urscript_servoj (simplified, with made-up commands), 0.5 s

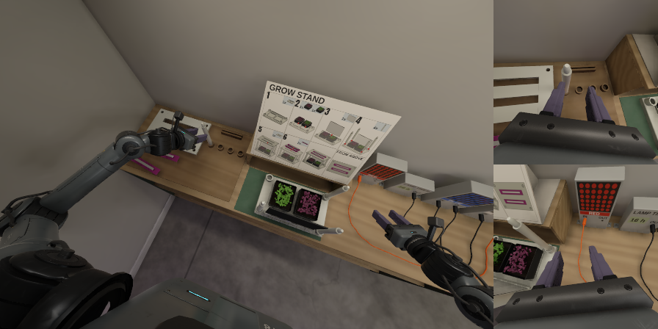R joints 73 95 -112 117 -8 -8 -103, 437 -428 205, 66 24 -71, 34 -94 0, 50. L joints -5 57 -8 115 -38 -33 -109, 510 343 206, 68 -17 -71, -24 -97 0, 41. Torso joints 768. Base. Head 20 69. Camera 213 19 853, 34 12 -93, 34 -94 0
right: servoj([1.2709, 1.6573, -1.9586, 2.0385, -0.1357, -0.1435, -1.8035])
right: rq_move(120)
left: servoj([-0.0853, 0.9957, -0.1483, 2.0045, -0.6646, -0.5685, -1.9073])
left: rq_move(145)
set_torso([0.768])
set_base([0.000, 0.000, 0.0000])
set_head([0.3500, 1.1990])

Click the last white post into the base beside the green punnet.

left: servoj([-0.0789, 0.9944, -0.1396, 1.9738, -0.6436, -0.5891, -1.8899])
